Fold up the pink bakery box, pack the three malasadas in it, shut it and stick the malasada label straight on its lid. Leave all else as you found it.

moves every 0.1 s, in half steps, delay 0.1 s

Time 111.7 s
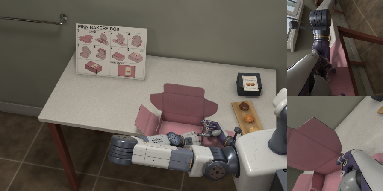C546 R548864542403504523524515596055t515499624i514595625m506544574r490540566l479539559e664880486 L532869521500583556400505493034t515487624i515420625m506456574r490460566l479461560e462777451

R503534506527500490500 Li499498499
R501528504514500495500
Rt493500500i494504498
Rt490499500i495502499 Li499499500
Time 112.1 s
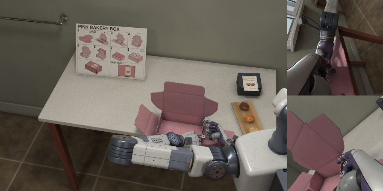C546 R548866542403504524524493597056t523500624i513599624m506544574r490540566l479539559e665881483 L532869521500583556400505493034t515487624i515419625m506456574r490460566l479461560e462777451

Rt487499500 Li499499501
Rt486499499i496500500
Rt484499499i496499500
R504524507t483499498i496498500 L501502504i500499500 B500500502
R510522510497502497500t482499498 L506502509500502500500 B500500505
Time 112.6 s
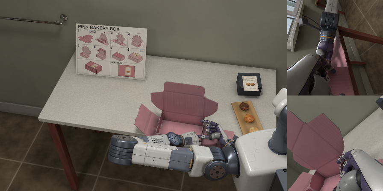C546 R548866542403504524524494597056t523500625i514598625m506544574r490540566l479539559e665881483 L532869521500583556400505493034t515487624i514420625m506456574r490460566l479461560e462777451

R518524513497504497500t481499498i497498500 L511502514500504500500i501499500 B500500510
R524524516499508496500t479498498 L515502519500506500500 B500500515
R528524517500508497500t478499498e518500493 L518502521500506500500 B500500518
R529524519500508497500t477499498e520498495 L521502522500506500500 B500500519
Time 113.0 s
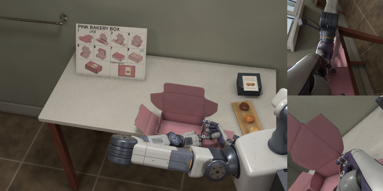C546 R548866542403504524524495597055t522499624i514595625m506544574r490540566l479539559e665881484 L532869521500583556400505493034t515487624i515419625m506456574r490460566l479461560e462777451

R529524519500508497500t476499497i498499500e520498492 L521502522499508499500i500501500 B500500520
R527524516501508496500t477500497e517500489 L520502520499508499500 B500500518
R522524514501506496500t490505500i500495501r500500499e516502490 L514502517500506500500 B500500516
R517524512501506496500t494512500i501488501m500500497r500500497l500500498e513502490 L511502514500504500500 B500500512
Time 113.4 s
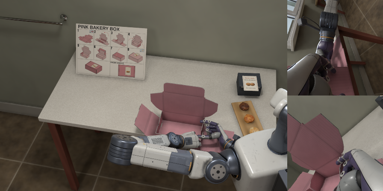C546 R548866542403504524523496597055t520499625i514595625m506544574r490540566l479539559e666880487 L532869521500583556400505493034t515487624i515419625m506456574r490460566l479461560e462777451

R511524509t494516501i501483501 L507502510 B500500507
R503520506t493512500i500487500m500500497r500500497l501500497
Rt492503500i499496500m500500497r500500497
Rt491498500i498502500m500500497r500500497l501500498
